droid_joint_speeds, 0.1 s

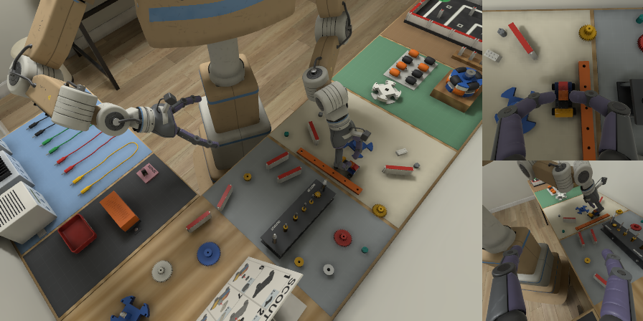R joints 38 45 -42 106 -72 16 136, 304 -117 239, -15 82 -55, 98 8 -16, 126, tips 0 -74 146, 0 74 147. L joints 13 11 -39 85 45 -73 116, 442 278 46, 42 27 -86, 54 -84 0, 19, tips 0 18 130, 0 -18 131. Torso joints 635. Base. Camera 829 -109 865, -52 7 -85, 26 96 -8

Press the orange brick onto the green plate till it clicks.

[0.00, 0.00, 0.00, 0.00, 0.00, 0.00, 0.00, 0.00, 0.000, 0.000, 0.000, 0.000, 0.000, 0.000, 0.00, -0.01, 0.03, -0.02, -0.02, 0.01, 0.00, 0.93, 0.000, 0.000, 0.000, 0.000, 0.000, 0.000, 0.000, 0.000, 0.000, 0.00]
